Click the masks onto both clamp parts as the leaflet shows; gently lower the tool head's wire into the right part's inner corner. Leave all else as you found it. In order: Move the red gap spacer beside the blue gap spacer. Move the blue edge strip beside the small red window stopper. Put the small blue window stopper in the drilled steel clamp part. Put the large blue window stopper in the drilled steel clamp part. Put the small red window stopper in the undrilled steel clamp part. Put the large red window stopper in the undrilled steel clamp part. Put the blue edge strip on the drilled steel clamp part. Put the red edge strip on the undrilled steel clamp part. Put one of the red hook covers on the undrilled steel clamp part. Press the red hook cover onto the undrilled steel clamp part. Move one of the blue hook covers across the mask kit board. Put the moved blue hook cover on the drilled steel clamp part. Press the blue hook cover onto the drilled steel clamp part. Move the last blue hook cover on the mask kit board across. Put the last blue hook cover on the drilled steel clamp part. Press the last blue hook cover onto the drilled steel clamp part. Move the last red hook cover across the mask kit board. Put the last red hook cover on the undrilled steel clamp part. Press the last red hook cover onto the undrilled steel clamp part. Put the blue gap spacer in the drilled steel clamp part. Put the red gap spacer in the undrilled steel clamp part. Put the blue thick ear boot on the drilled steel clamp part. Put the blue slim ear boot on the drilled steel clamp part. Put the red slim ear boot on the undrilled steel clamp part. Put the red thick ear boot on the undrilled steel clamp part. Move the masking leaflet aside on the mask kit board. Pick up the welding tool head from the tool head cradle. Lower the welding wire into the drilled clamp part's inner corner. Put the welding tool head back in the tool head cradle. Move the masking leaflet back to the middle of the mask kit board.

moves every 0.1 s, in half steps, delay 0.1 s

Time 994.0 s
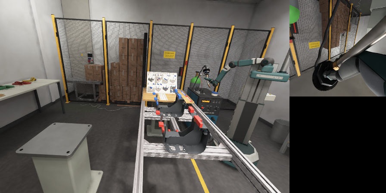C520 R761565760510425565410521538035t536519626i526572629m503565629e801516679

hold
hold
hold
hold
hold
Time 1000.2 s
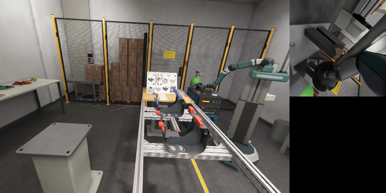C520 R750619763506516599401510504034t536519626i524572629m502564628e800527675

R508510503498504501500
R508506503498504501500
R511508504
R511506504500504500500
R509502505
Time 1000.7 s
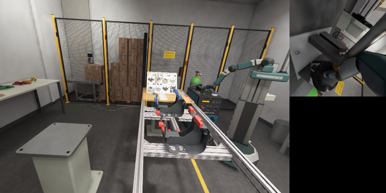C520 R750623763506520598400508505034t536519626i524572629m502564628e801530674

R509500505
R510500502
hold
hold
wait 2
R509494505502504504500
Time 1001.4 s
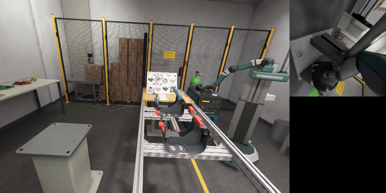C520 R750624763506520598400508505034t536519626i524572629m502564628e801531673

R509494505501506506500
R509492505500506511500
R509492505499506513500
R509492505498506514500
R509490505498506516500
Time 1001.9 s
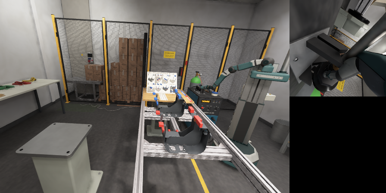C520 R750624763506523597400496507034t536518626i524571629m502564628e801533673

R507490506498506516500
R509492505498506516500
R508492503498506516500t483535492
R508494503498506516500
R508494503498504514500
